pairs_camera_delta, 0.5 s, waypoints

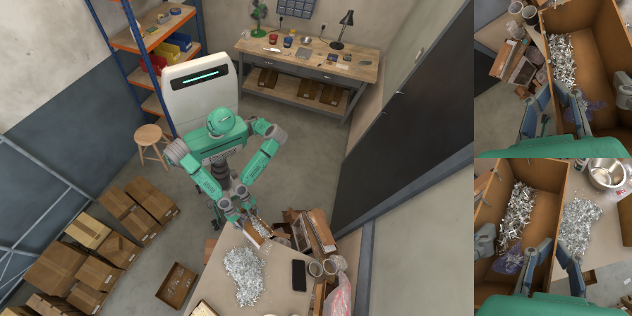R 25 391 1179, 42 81 41, -72 58 -38, 4. L 107 332 1220, 43 80 41, -72 58 -38, 4. Base. Camera 1428, 0 -55 -83

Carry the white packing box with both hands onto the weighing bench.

R: position x=+1 y=-1 z=+0 rotation rx=-0.2 ry=+0.1 rz=-0.1 grip=-4 | L: position x=+1 y=-1 z=+0 rotation rx=-0.2 ry=-0.1 rz=+0.0 grip=-4 | base forward=-103 left=+109 turn_left=+11.1
